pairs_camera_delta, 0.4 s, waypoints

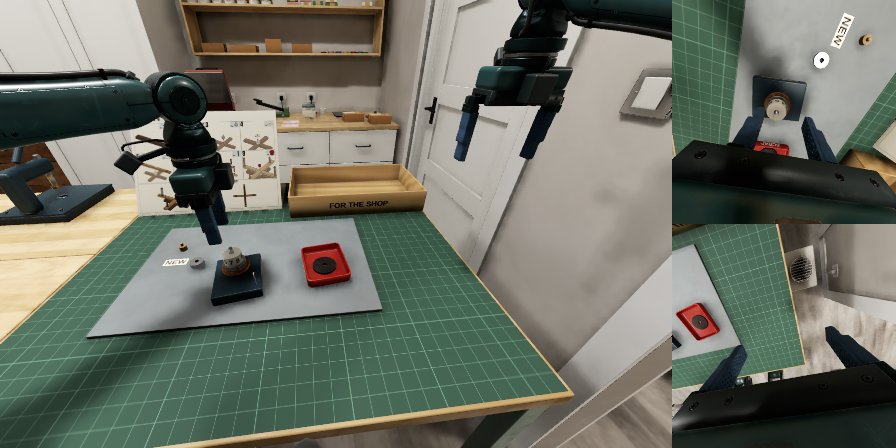R 268 -121 413, 0 83 55, 100 -5 8, 110. L -213 6 443, 1 84 54, -18 -53 83, 53. Base. Camera 381, 0 -84 -54

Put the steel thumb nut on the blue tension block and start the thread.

R: position x=-1 y=+0 z=+0 rotation rx=-0.5 ry=+0.0 rz=-0.1 | L: position x=-72 y=-3 z=+34 rotation rx=-0.2 ry=+0.7 rz=+0.7 | base forward=+0 left=+0 turn_left=+0.0
